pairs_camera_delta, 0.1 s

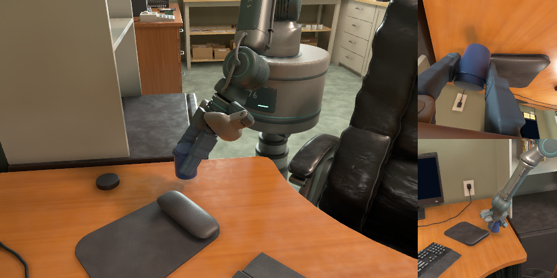R -49 65 704, -50 83 24, 35 45 -82, 52. Camera 468, -1 -88 -48

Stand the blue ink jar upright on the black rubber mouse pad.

position x=-34 y=+25 z=-46 rotation rx=-0.5 ry=-7.4 rz=-3.7 grip=-9
